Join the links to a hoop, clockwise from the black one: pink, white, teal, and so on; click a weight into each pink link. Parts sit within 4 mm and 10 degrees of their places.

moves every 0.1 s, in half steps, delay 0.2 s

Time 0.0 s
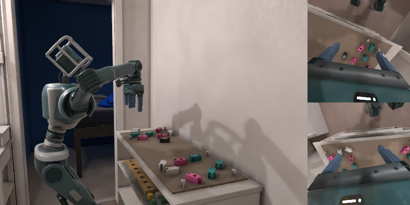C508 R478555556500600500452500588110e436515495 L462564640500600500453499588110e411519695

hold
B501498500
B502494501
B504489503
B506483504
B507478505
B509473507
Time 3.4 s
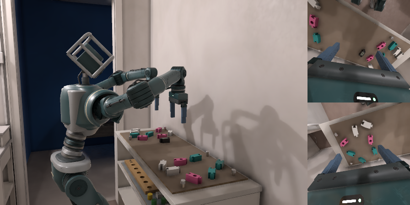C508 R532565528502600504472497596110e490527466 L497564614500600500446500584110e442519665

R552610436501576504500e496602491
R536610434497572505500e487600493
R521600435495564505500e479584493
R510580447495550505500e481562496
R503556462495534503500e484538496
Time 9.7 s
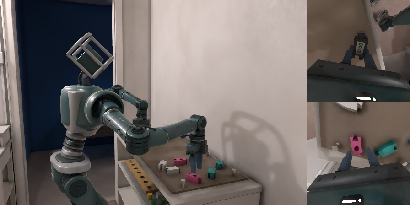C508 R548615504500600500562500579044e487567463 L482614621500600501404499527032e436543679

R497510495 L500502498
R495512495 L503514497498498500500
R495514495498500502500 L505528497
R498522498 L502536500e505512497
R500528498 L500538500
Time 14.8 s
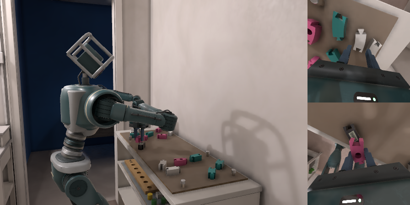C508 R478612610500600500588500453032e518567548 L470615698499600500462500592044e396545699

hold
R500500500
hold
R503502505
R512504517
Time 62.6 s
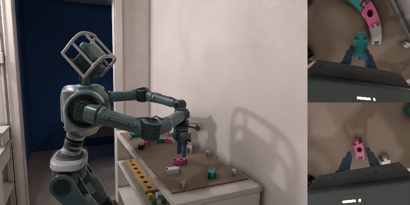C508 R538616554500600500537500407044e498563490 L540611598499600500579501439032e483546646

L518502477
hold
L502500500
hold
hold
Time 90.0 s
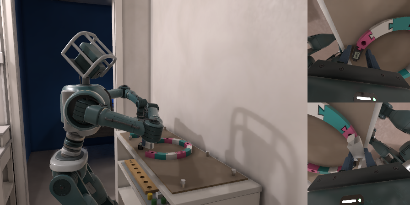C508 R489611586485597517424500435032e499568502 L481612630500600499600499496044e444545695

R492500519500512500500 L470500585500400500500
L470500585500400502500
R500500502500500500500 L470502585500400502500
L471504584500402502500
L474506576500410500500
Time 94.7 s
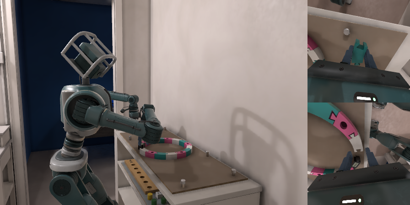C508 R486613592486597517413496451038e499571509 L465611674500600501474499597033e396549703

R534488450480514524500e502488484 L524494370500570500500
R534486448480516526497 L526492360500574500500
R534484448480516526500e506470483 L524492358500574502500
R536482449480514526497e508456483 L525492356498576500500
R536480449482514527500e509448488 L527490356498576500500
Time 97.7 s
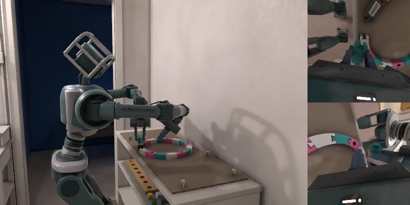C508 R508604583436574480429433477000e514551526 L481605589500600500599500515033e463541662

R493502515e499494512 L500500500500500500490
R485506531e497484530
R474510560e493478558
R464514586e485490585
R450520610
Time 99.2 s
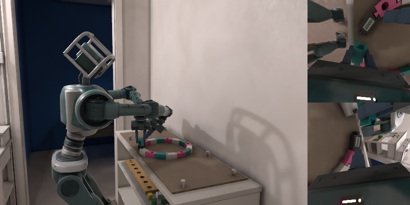C508 R487614624437575480429434478000e498556566 L481613601498600505599501516032e460544668

R485518494 L501512506504500499500
R492510498 L502508500
L500506498
L499504496
L499504496498500502500
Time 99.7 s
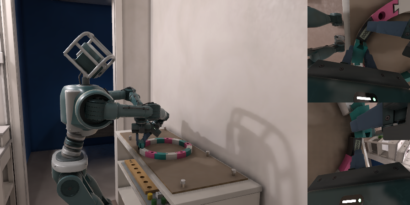C508 R482619623437575480429434478000e499558563 L481617605499600508599500516032e459546671

L500504498496500501500
L500502500494500499500
R500504500 L500502502492500498500
R498506500 L501506504492500498500
R498508500 L502512502494500499500
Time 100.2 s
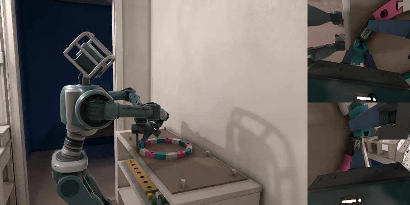C508 R482619623436575480429433478000e499558563 L481618604499600505599501516032e458547671

R498510498 L500518502496500499500
R498512498 L500526502
R497514497 L500530502
L500530502
L500524502500502500500
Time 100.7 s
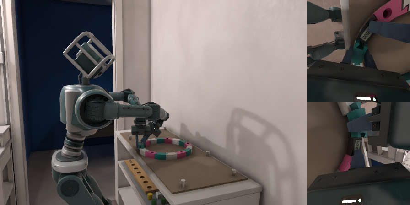C508 R482619623436575481429434477000e499558563 L481621604500600500599500516032e456550674

L500516502
hold
L500508502
hold
L500510502
L500518502e503502497
L500524500498500500500
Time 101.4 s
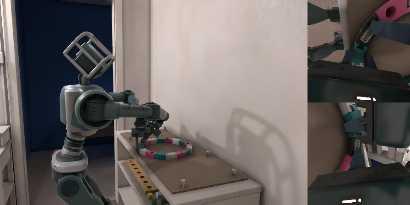C508 R482619623436575481429434477000e499558563 L481624604501600500599500515032e456552674

L500520500
hold
hold
R498508500 L500512500500500500500
R500504500 L500504500502500500500
L500502500
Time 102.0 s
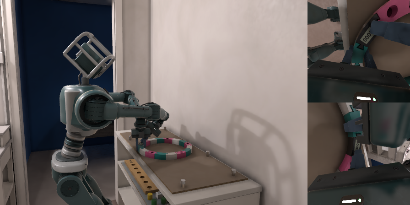C508 R482619623437575481429434477000e500558563 L481625604500600499599500515032e456552674

L500502500502500498512
hold
L500502500502500500500
hold
R502502500 L500498500
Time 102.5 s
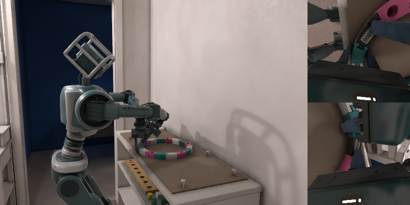C508 R482619623436575480429433478000e499559563 L481626604501600500599499515044e456552674

R508492502 L500486500
R518482504 L500472500
R527468508 L500460500
R530462511500500500536 L500454500500500500492
R529466509 L500456500
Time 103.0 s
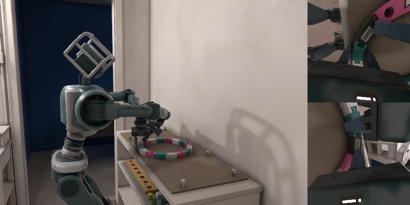C508 R484617623437575480429433478000e499558563 L481622604500600501599499515044e456550674

R521474505 L500462502
R516486493500500498500 L495478513500494500500
R514498476501502496500 L489494530500486500500
R517504451502504492500 L478500561500474500500e454492549
R523504425503506488500 L467500589500462500500e426492571
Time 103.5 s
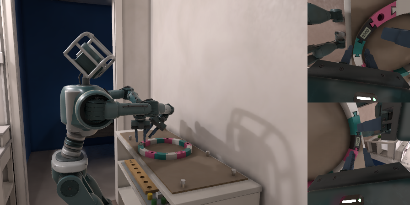C508 R491610624437575480428434478031e497554566 L480612606501600501598499518036e455545675

R531502398504506484500 L458500611500452500500e399494584
R538504377504508481500 L453502625500446502500
R542506362505510479500 L452502629500444502500
R546506353505510479500 L450502628500444502500
R547504349505510479500 L454500619500448500500
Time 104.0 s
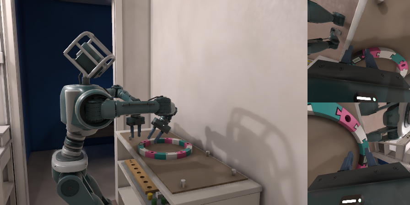C508 R499611599447584487418446480036e512547538 L471612633500600500583500556036e433544693

R547506351503510478500 L462500602500454500500
R546506353501510478500 L473502572502468500500
R549504349501510476500 L483504545502480500500
R548502351501510476500 L493502521
R549502349501510476500
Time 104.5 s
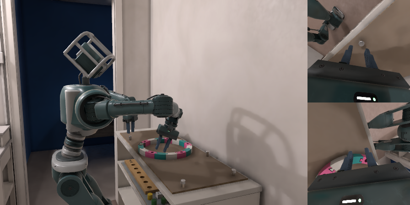C508 R511612559465594495407465487036e510540496 L461613659500600500555500584036e401546703

R549504349501510478500
R550502352499510477500
R549502357499510477500
R546502363499510479500
R539502384498508481500
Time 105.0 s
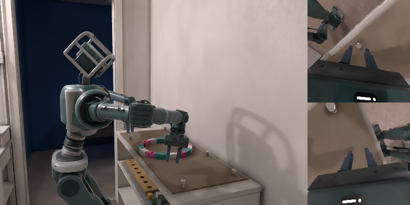C508 R524612519486599499401486496036e490542463 L460613661500600500553500585036e398547703

R531500411499506485500
R520504439498504491500
R513506462497504493500
R508504483
hold
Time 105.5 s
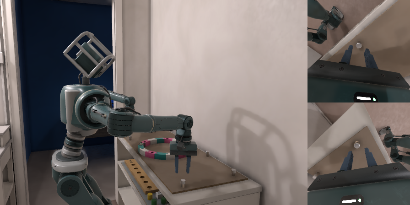C508 R532613494499600499400499502036e473547450 L460613661500600500553500585036e398547703

hold
hold
R498506500
R498514500
R498530500
R500542500
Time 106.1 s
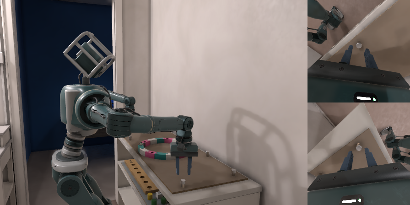C508 R533614493500600499400500503036e472548450 L460613661500600500553500585036e398547703

R500540500
R500530500
R502514500
R500504500
R500500500
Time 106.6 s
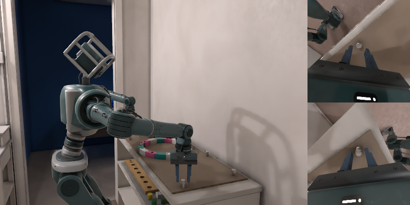C508 R532622493500600499400500503036e474548450 L460613661500600500553500585036e398547703

hold
R500500500502500502474
hold
R500500500500498500500
hold
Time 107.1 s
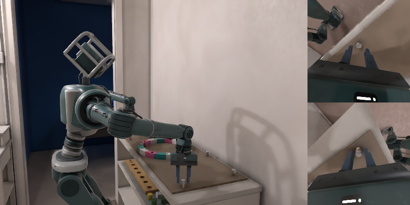C508 R532623493499600499400499503027e474548451 L460613661500600500553500585036e398547703

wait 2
R500498500
R500482500
R500464500
R500446500
R501436504
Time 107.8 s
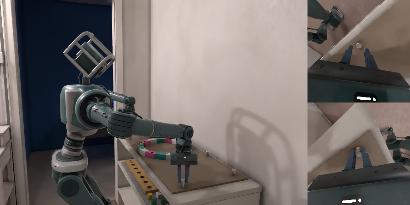C508 R533622493500600499400500502019e474548450 L460613661500600500553500585036e398547703

R501446521500496500500
R502464544500492500500
R508482574500488500500
R510494599500484500500e563468545
R512500618500480500500
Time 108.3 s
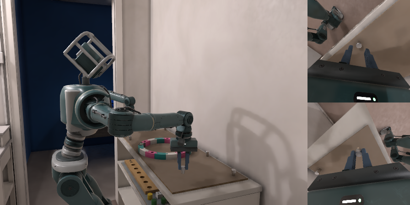C508 R533608497500600499400500499019e474547451 L460613661500600500553500585036e398547703

R514496628500478500500
R511500632500478500500
R513500632502478500500
R513500630502478500500
R512498634502478500500e563484611
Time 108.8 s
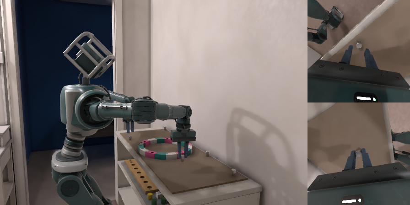C508 R536608529500600499402500481019e495539468 L460613661500600500553500585036e398547703

R513500632500478498500 Le502496498
R514504628500478498500
R512516618502480500500
R510526601502482500500
R507520569500486498500
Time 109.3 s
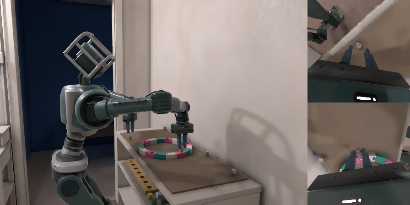C508 R539608564500600499408500461019e510536497 L460613661500600501553500585036e398546703

R505510542500492498500
R504502517
hold
hold
hold
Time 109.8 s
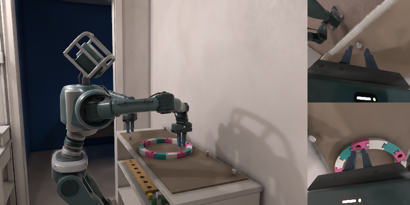C508 R541612581500600500412500452019e513539513 L460613661500600500553500585036e398546703

hold
R500508500
R500518498 L500502500500500502500
R500522498 L500510500
R500520500 L500520500
R498520502 L500526500
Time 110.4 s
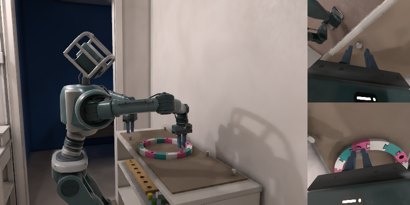C508 R541615581500600500412500452019e514540513 L460613661499600500553500585036e398546703

R500522500 L500526500
R500524500 L500526500
R500524500 L500524500
R500524500 L500518500
R500530500 L502512500
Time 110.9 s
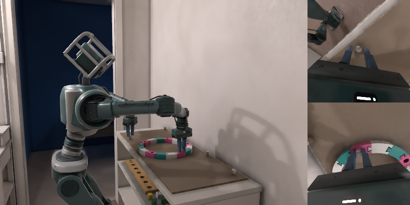C508 R541620581500600500412500452019e514543514 L460620661499600500553500585036e400548703

R500532500 L504506501
hold
hold
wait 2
L506502501
L508502502
